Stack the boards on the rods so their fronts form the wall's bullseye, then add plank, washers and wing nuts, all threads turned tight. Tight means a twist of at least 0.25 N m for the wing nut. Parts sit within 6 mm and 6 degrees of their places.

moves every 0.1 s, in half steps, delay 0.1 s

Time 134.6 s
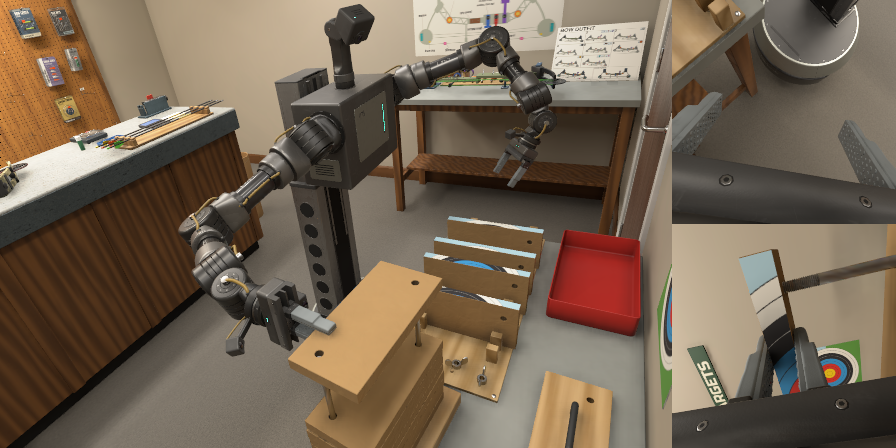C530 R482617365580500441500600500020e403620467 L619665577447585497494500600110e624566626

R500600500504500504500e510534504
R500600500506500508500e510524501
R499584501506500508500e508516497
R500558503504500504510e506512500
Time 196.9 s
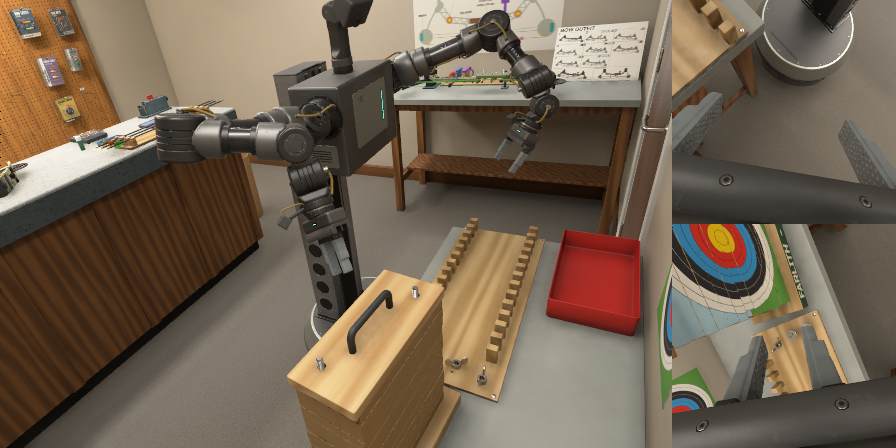C530 R484631429522584451439552561034e410553460 L619650577447585497494500600110e624551627

R500456500e500456500 L500456500e500456500
R500456500e500456500 L500454500e500456500
R500456500e500458500 L500456500e500456500
R499458501e500458500 L500458500e500458500
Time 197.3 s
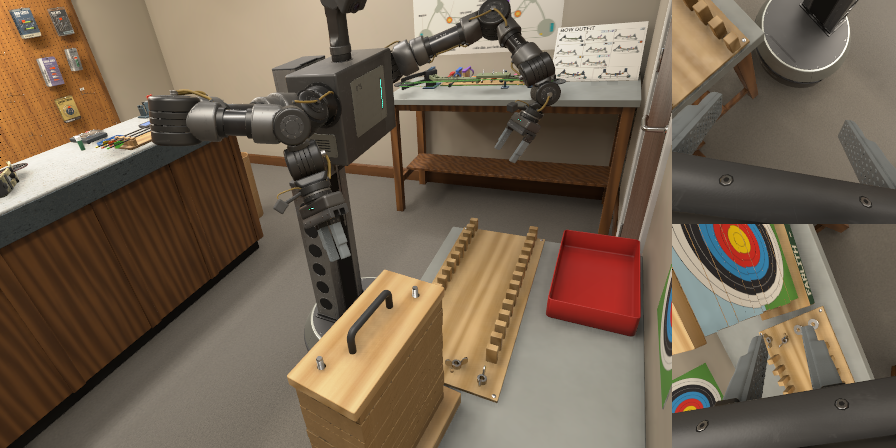C530 R484621429522584451439551561034e410545460 L619641577447585497494500600110e624542627

R499460501e500458500 L500460500e501460499
R500458500e500456500 L500458500e500458500
R500458500e500458500 L500458500e500458500
R500456500e500458500 L499458501e500456500
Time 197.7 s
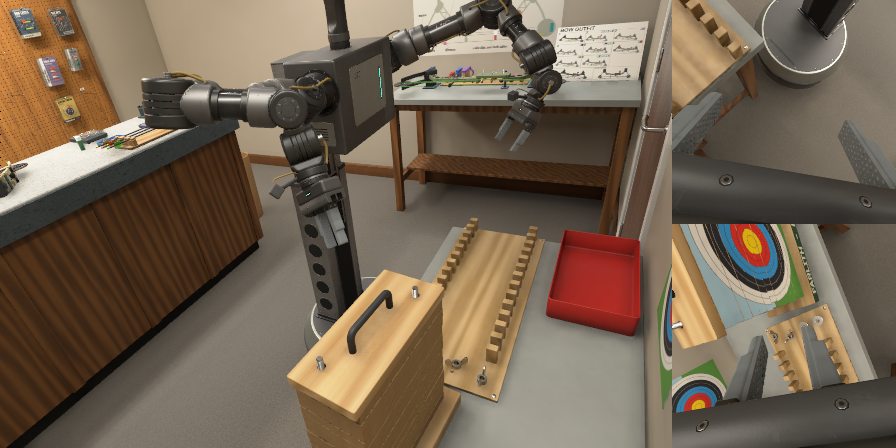C530 R483614429522584451439552561034e410538460 L620634577447585497494500600110e624536627

R500454500e500456500 L499456501e500456500
R500456500e500456500 L500456500e500456500
R500458500e500458500 L500456500e500458500
R500458500e500458500 L500458500e500458500
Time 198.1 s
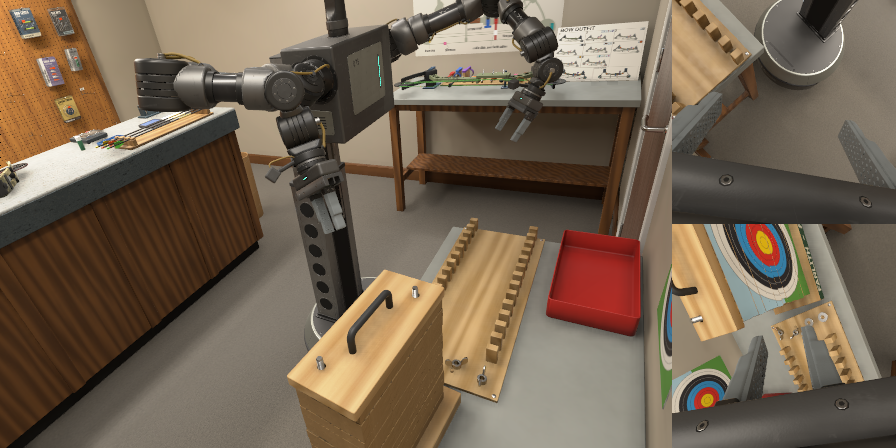C530 R483604429522584451439551561034e410527460 L619624577447585497494500600110e624525627

R501458501e500458500 L500458500e500458500
R500458500e500458500 L500458500e500458500
R500460500e500460500 L500460500e500460500
R500462500e500462500 L500462500e501462499
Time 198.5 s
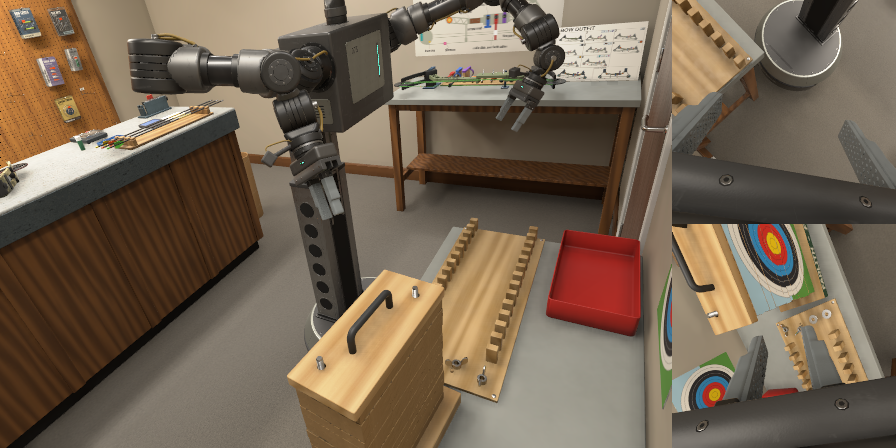C530 R484596429522584451439552561034e410519460 L619615577447585497494500600110e624516627

R500470500e501464496 L500470500e503468497
R500480500e501474496 L500480500e503476497
hold
hold
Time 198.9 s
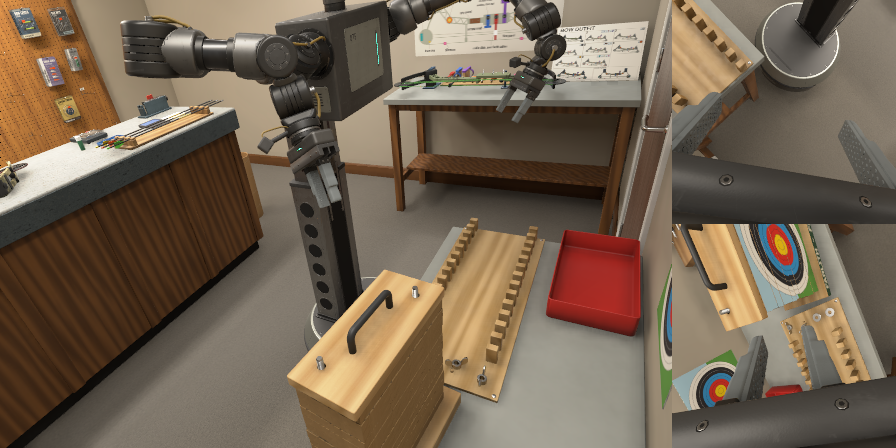C530 R483591429522584451439551561034e410514459 L619610577447585497494500600110e624512626

hold
hold
hold
hold
B500500504
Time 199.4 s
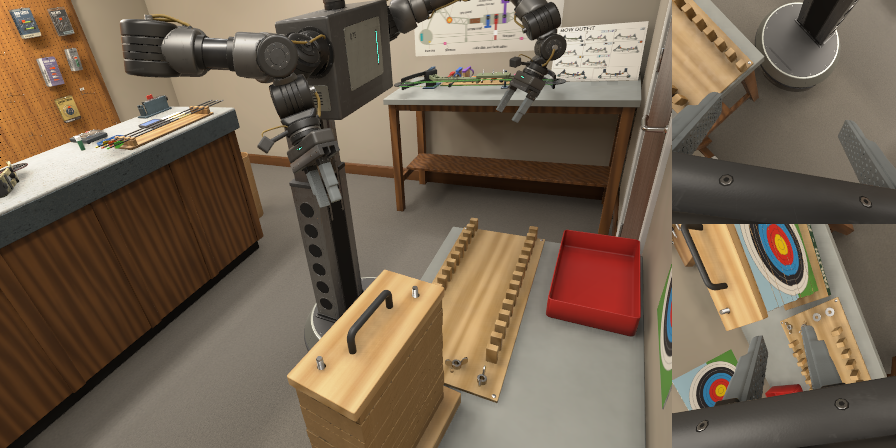C530 R483591429522584451439552561034e410514459 L619610577447585497494500600110e624512626

B500500511
B500500520
R503498503 L501500504 B500500528
B500500536
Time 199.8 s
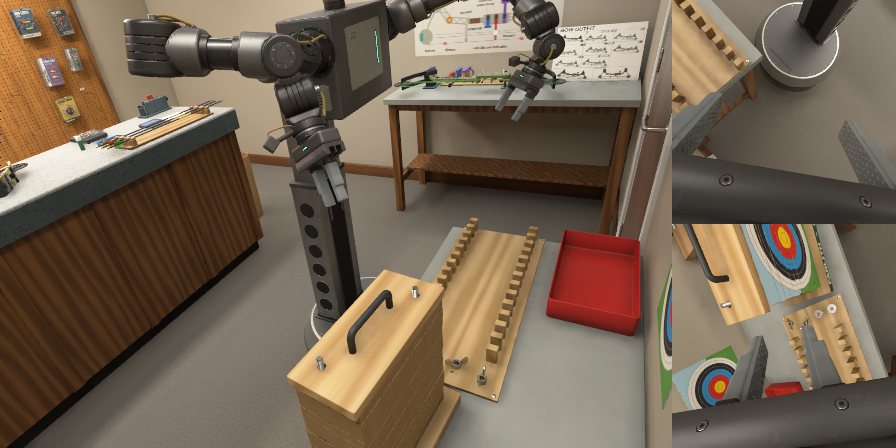C530 R490591429524584452437552558034e417514456 L620610582447585495490500600110e622512633

B500500544
B500500550
R503500500 B500500556
B500500562
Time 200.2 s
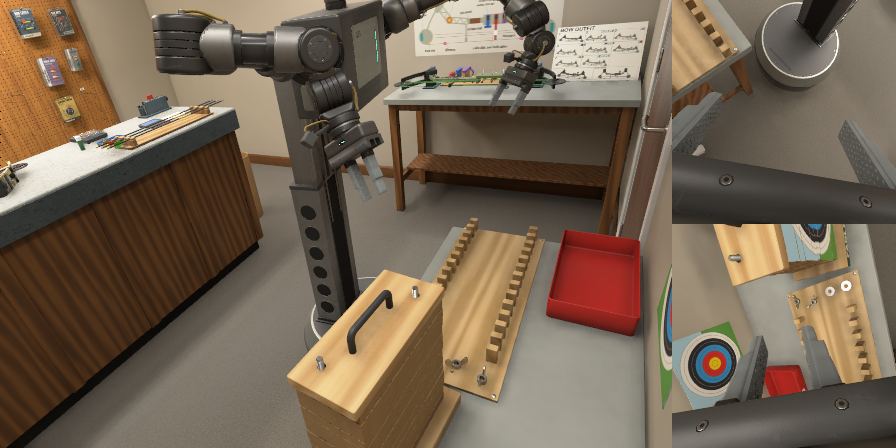C530 R508591431530584455431552551034e432514449 L621610597448585489479500598110e618511647

L500500503 B500500568
B500500573
B499500577
B499500581
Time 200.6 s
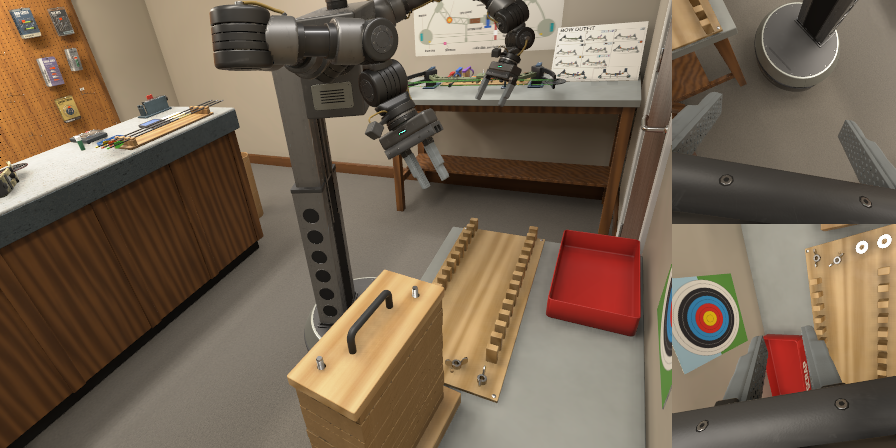C530 R540591438538584461423551537034e461514441 L618610623451585479461500592110e606511671

R499498503 B500500584
B500500587
L501500502 B500500587
B500500587
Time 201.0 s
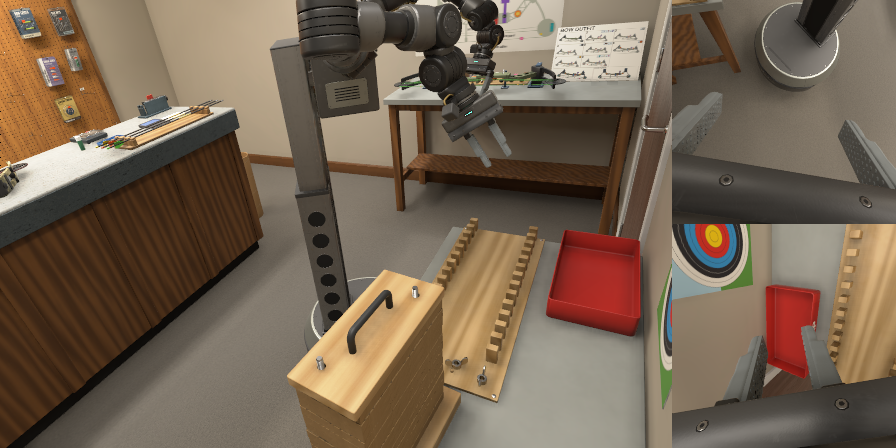C530 R580591458547584473416551515034e509514441 L606610658458585467438500578110e578511703

R500498500 B500500588
B499500587
B499500585
B500500582
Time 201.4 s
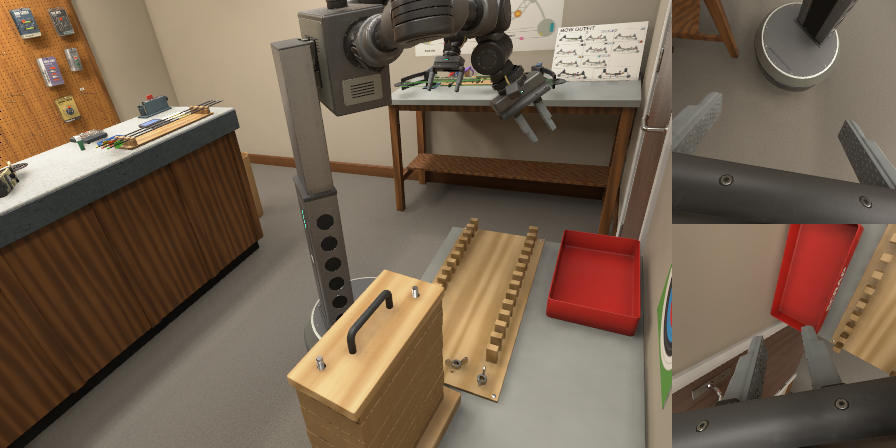C530 R609591483551584484414551496034e538515448 L589610683467585458422500563110e556511719

B500501579
B500501576
R498500500 B500501571
B500501567
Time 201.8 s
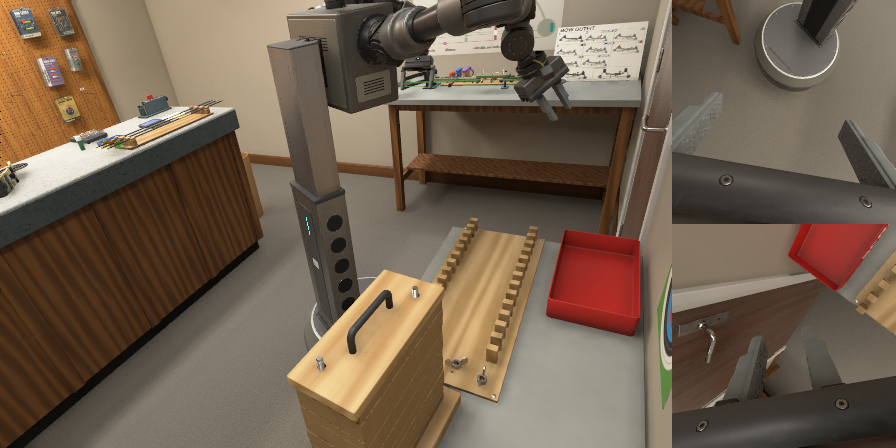C530 R631591514554584496418551476034e570515464 L566610704477585452410500543110e526511732

B499501561
R499498497 L501498498 B499501555
B500501548
B500501540
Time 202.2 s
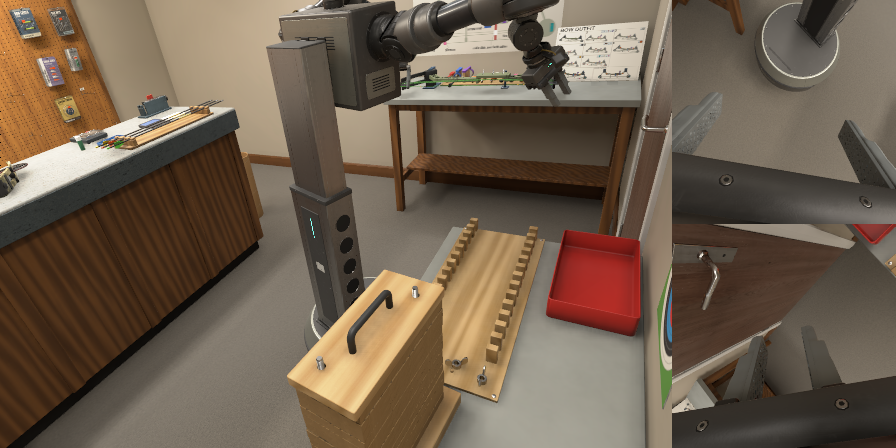C530 R644590544554584507424551460034e596514485 L543610718487585448403500524110e496511737

R501502498 L503500499 B500501533
B499501525
R499500497 B500501518
R498498496 L501500498 B500501510
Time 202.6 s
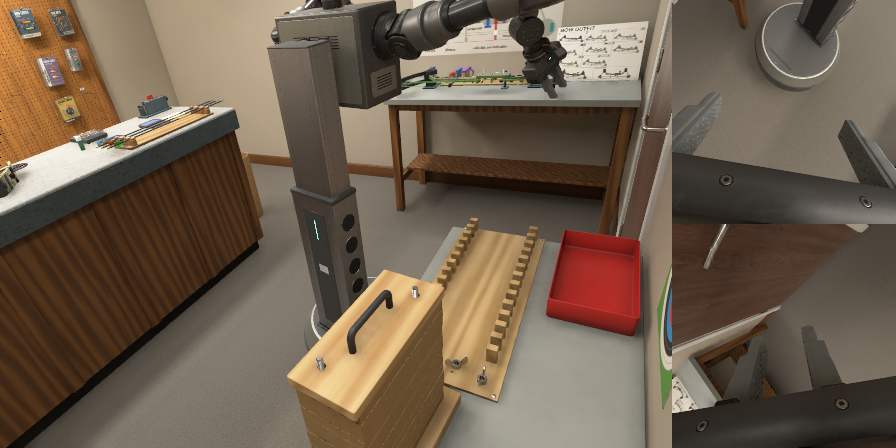C530 R648591557553584511427551454034e603514492 L533610722491585447401500516110e487511737

L501500498 B497501500
R501500498 B488501486
B475501471
R496500488501500498500 B463502461
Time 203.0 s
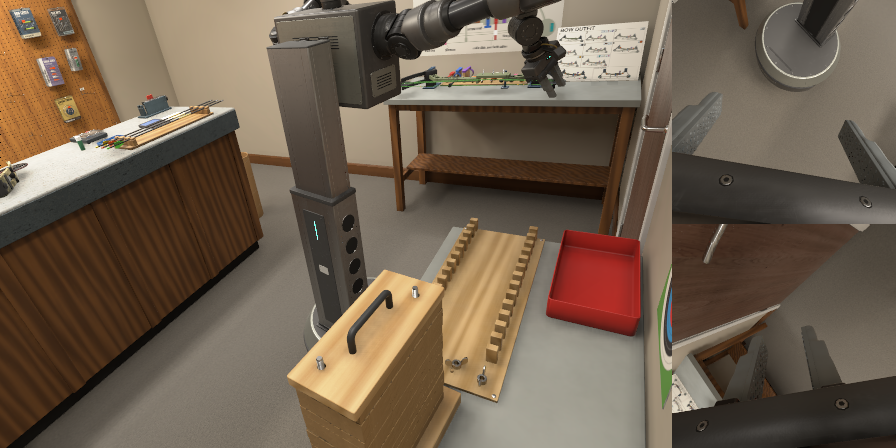C530 R647591556553584510427551454034e601514490 L533611721491584447401500517110e486512736

L494492487 B452502451
B443503441
L496498498 B437504433
R496496500 B436504429
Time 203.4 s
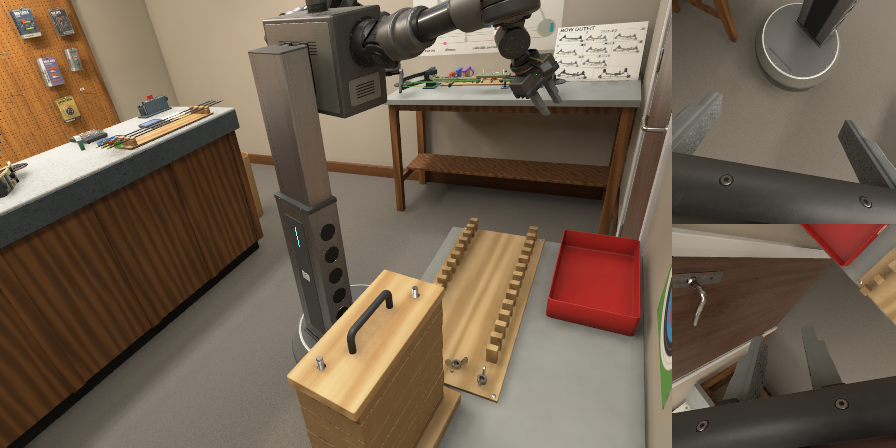C530 R625591518554584502421552466034e569514461 L538610699483585449405500532110e494512721

L500500500 B437504430
B441503434
B448502442
L501502506 B456502451
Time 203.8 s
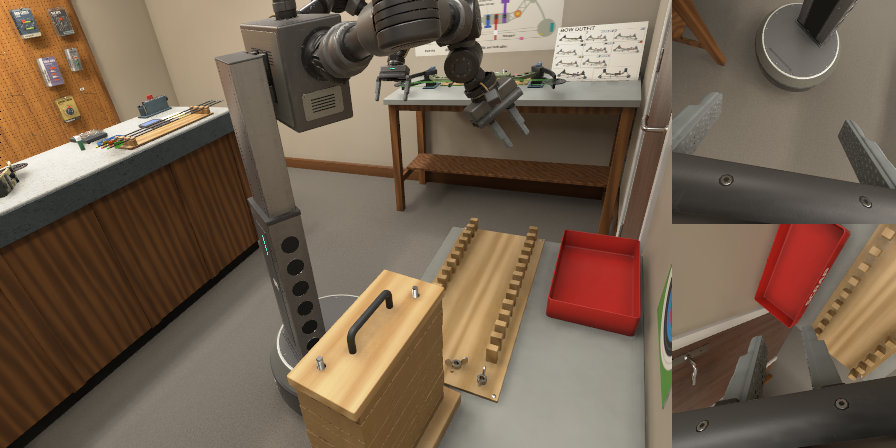C530 R585591472554584491416552484034e519513430 L539610668473585454414500551110e501512700

B467501463
R505500507 B480500478
R508502507 L504504506
R511502509
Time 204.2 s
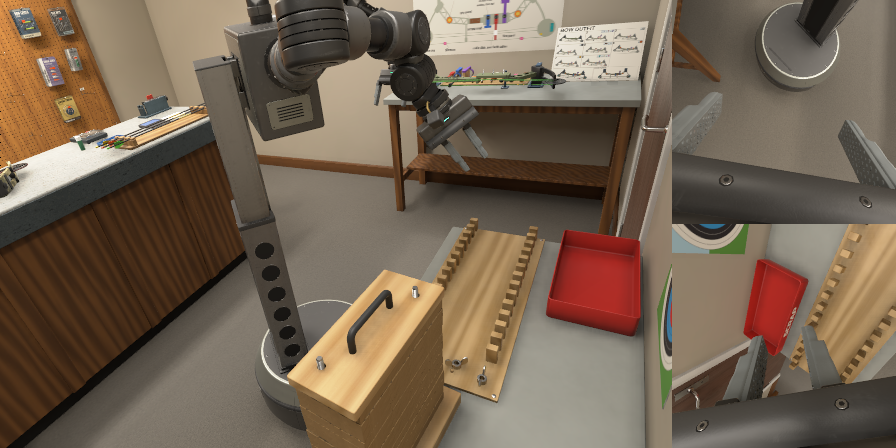C530 R559590452553584485415552493034e489513417 L535610651468585458420500560110e502512687

hold
hold
L496496498
hold
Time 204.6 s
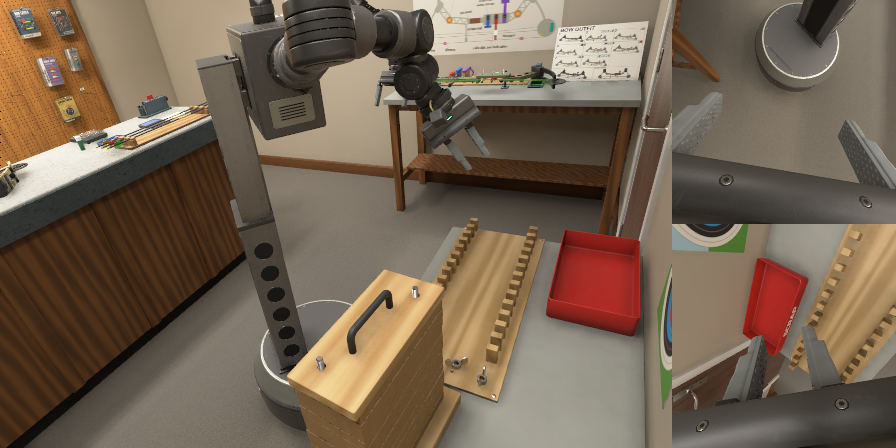C530 R561591454552584485415552493034e490514417 L536611653468584457420500560110e501512688

hold
hold
hold
hold
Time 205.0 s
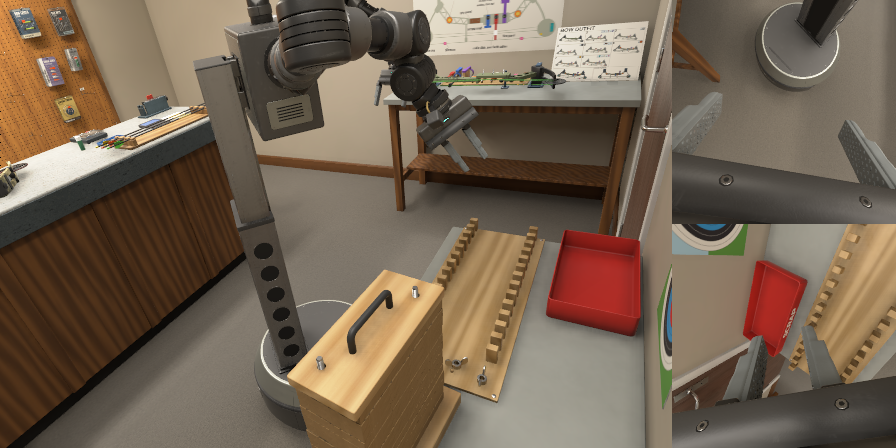C530 R560590453552584485415552493034e489514417 L536610652468585458420500561110e502511688

hold
E489502
E466505
E434510
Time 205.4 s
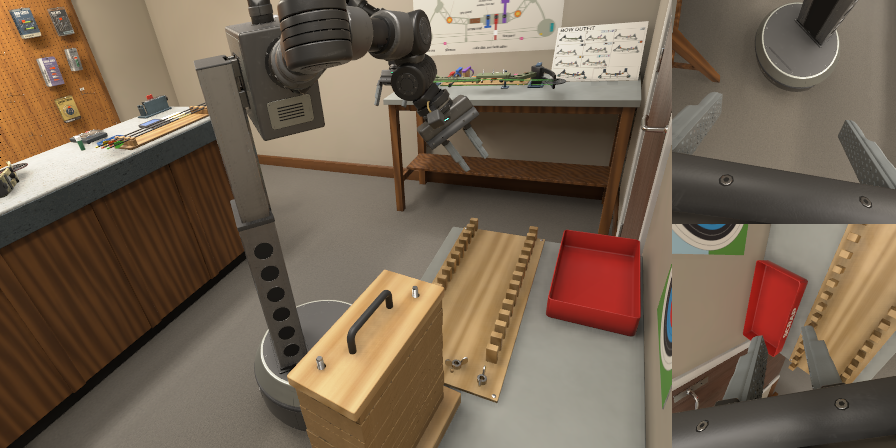C530 R560590453552584485415552493034e489514417 L536610652468585458420500561110e502511688

E400515
E373519
E355521
E350522
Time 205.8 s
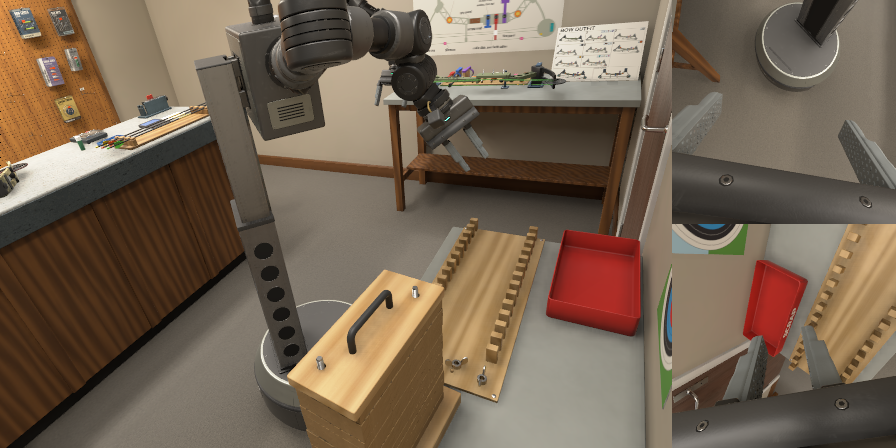C530 R560590453552584485415552493034e489514417 L536610652468585457420500561110e502512688

E359521
E380518
E411513
E446508
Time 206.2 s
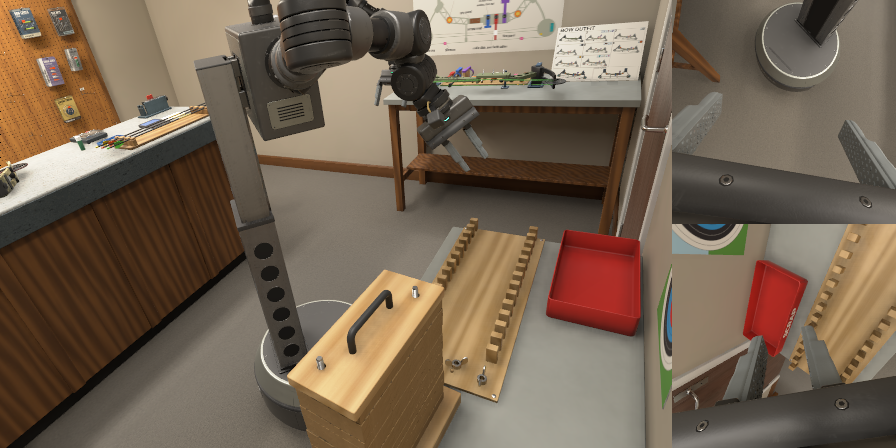C530 R560590453552584485415552493034e489514417 L536610652468585457420500561110e502512688

hold
hold
hold
hold
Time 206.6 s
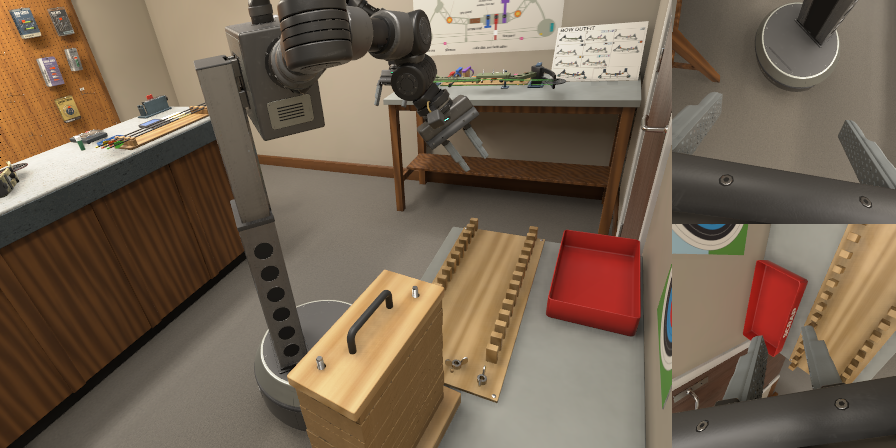C530 R560590453552584485415552493034e489514417 L536610652468585457420500561110e502512688

hold
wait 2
R499512502504504502500
R496540503511512508500
R494580503521522516500
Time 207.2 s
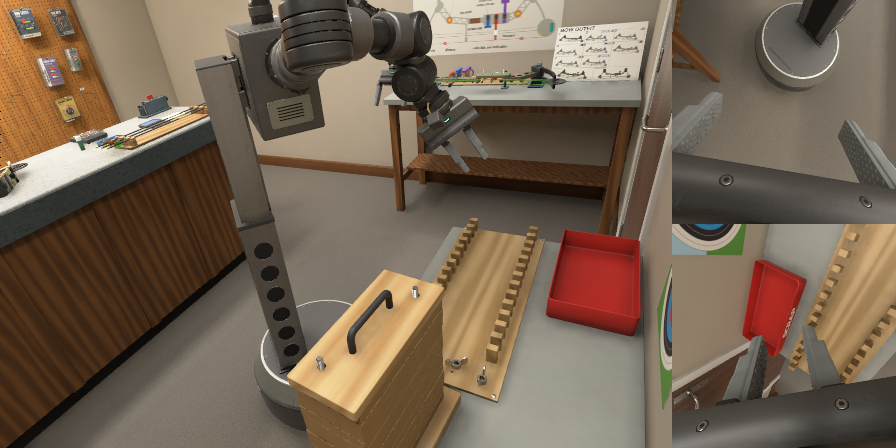C530 R560592453551585485414551496034e490514417 L536610652468585457420500561110e502511688

R487620500529534522500
R472654496532546529500
R452676488529556534500
R429690480526562537500
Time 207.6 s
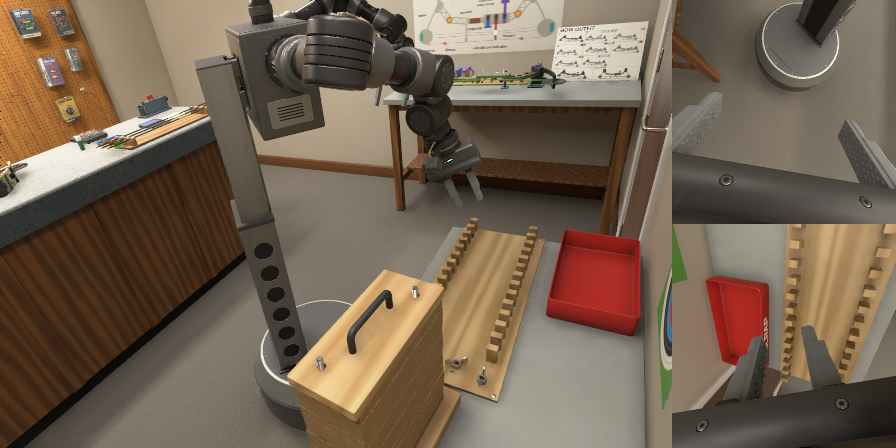C530 R554623452529595493411530533034e499527417 L536610652468585457420500560110e502511688

R410688469518560535500
R391680461510558533500
R385658456501552528500
R394626456497542523500
